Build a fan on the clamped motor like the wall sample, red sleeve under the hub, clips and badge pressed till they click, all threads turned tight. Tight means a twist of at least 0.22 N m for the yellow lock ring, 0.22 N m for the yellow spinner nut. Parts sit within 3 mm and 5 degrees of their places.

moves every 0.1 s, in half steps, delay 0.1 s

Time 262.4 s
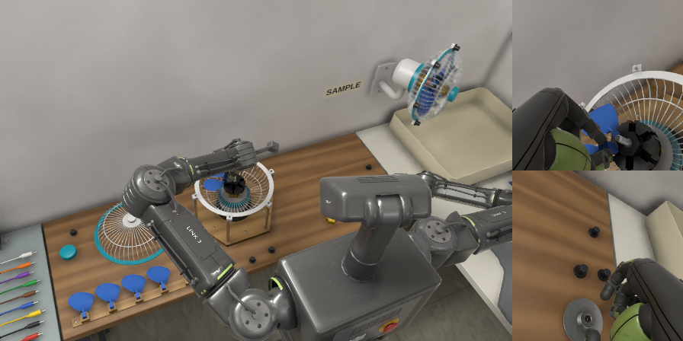C550 R628801483499600500499500600022t516521607i517573607m506544574r490540566l478539560e681721411 L491763467498600498548500412000t516464624i517444625m506455563r490457556l478458551e453689393

L499510497
L499510497
L501508498
L501508498
L499508497
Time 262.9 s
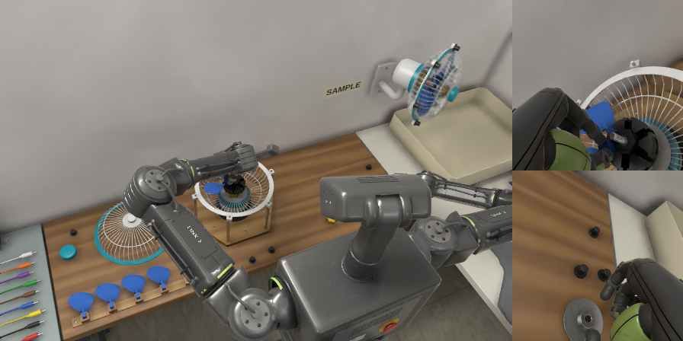C550 R628801483499600500499500600022t516521607i517573607m506544574r490540566l478539560e681721411 L491766467498600498548500412000t516463624i516444625m506455563r490457556l478458551e453691394

L499498497
hold
hold
hold
hold
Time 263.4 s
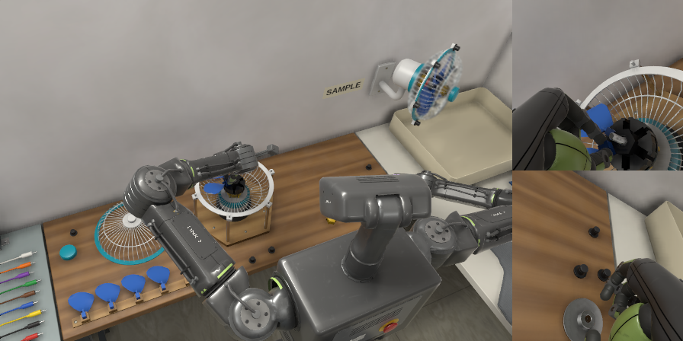C550 R628801483499600500499500600022t516521607i517573607m506544574r490540566l478539560e681721411 L490766467498600498548500412000t516463624i516444625m506455563r490457556l478458551e453691394

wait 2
L499498497502500501500
L498500499
L499502497
L498502495
L500502494
